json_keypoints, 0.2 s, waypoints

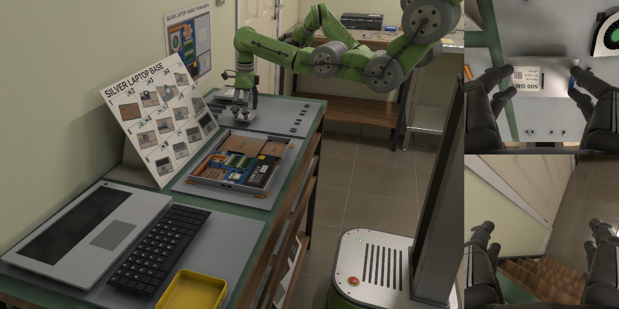R 563 -476 959, 50 -50 -71, -86 -36 -35, 126, tips 18 -74 147, 18 74 147, -18 74 147, -18 -74 147. L 616 30 849, 0 0 -100, -2 -100 0, 78, tips 18 47 147, 18 -47 146, -18 -46 147, -18 49 147. Base. Camera 183 1308 1392, 31 -82 -47, -94 -35 -1
{"right": {"points": [503.4, -415.5, 1043.5, 626.2, -449.5, 984.4, 500.0, -502.2, 933.0], "thumb": [18.4, -73.9, 146.7], "index": [18.4, 73.7, 146.7], "middle": [-18.4, 73.7, 146.7], "ring": [-18.4, -73.7, 146.7]}, "left": {"points": [616.2, 29.9, 969.0, 614.7, -19.0, 849.1, 616.5, 78.6, 849.0], "thumb": [18.5, 47.0, 146.8], "index": [18.4, -46.6, 146.4], "middle": [-18.4, -46.5, 146.6], "ring": [-18.4, 49.5, 146.5]}, "base": [0.0, 0.0, 0.000]}

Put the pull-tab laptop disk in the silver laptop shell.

{"right": {"points": [503.7, -415.8, 1043.1, 626.5, -449.8, 984.0, 500.3, -502.5, 932.6], "thumb": [18.4, -73.8, 146.7], "index": [18.4, 73.6, 146.7], "middle": [-18.4, 73.6, 146.7], "ring": [-18.4, -73.6, 146.7]}, "left": {"points": [603.9, 43.8, 980.9, 614.4, 3.6, 860.8, 593.8, 84.7, 861.0], "thumb": [18.5, 33.2, 145.7], "index": [18.4, -19.9, 143.1], "middle": [-18.4, -19.9, 143.2], "ring": [-18.4, 20.5, 143.3]}, "base": [0.1, -0.2, 0.000]}
